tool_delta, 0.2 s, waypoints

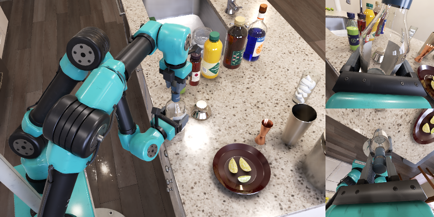R 19 688 667, 0 100 1, 81 0 -59, 31. L 22 853 670, 62 -1 78, 78 -1 -62, 78. Camera 989, -3 77 63, 100 4 0

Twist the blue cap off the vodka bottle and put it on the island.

R500500499500500500469 L500501501500499501490
